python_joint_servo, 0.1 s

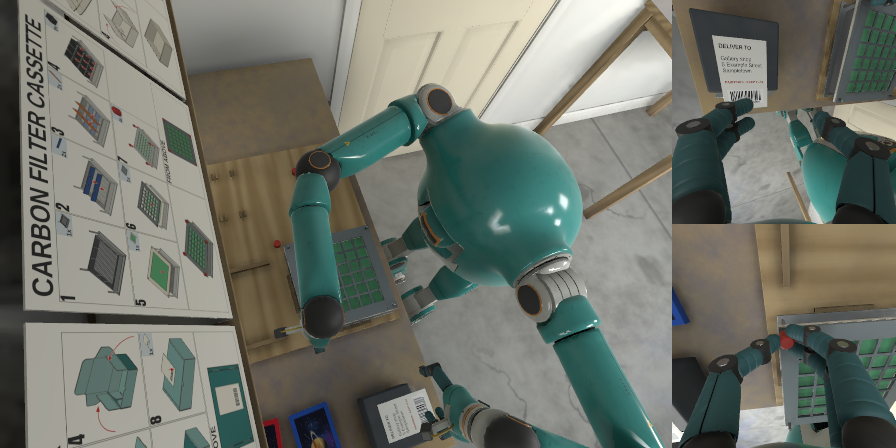R joints 121 19 -71 66 -90 99 -10, 519 88 89, -1 -8 -100, -13 -99 8, 5, tips 0 -11 144, 12 10 146, -12 11 146. L joints 32 99 21 120 -57 94 -52, 370 306 186, 0 -33 -94, -14 -93 33, 67, tips 0 43 145, 12 -41 147, -12 -41 146. Torso joints 374. Base. Camera 630 203 1004, -27 -32 -91, -90 42 11
right.servo_j([2.109, 0.339, -1.236, 1.153, -1.567, 1.734, -0.170])
right.gripper.move(0.005)
right.move_thumb(0.000, -0.011, 0.144)
right.move_index(0.012, 0.010, 0.146)
right.move_middle(-0.012, 0.011, 0.146)
left.servo_j([0.557, 1.722, 0.374, 2.089, -0.995, 1.644, -0.915])
left.gripper.move(0.067)
left.move_thumb(0.000, 0.043, 0.145)
left.move_index(0.012, -0.041, 0.147)
left.move_middle(-0.012, -0.041, 0.146)
torso.move(0.374)
base.move(0.000, 0.000, 0.000)

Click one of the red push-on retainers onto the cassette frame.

right.servo_j([2.100, 0.337, -1.241, 1.155, -1.573, 1.725, -0.170])
right.gripper.move(0.000)
right.move_thumb(0.000, 0.016, 0.128)
right.move_index(0.012, -0.012, 0.134)
right.move_middle(-0.012, -0.013, 0.134)
left.servo_j([0.558, 1.723, 0.373, 2.088, -0.995, 1.643, -0.916])
left.move_thumb(0.000, 0.042, 0.146)
left.move_middle(-0.012, -0.041, 0.147)
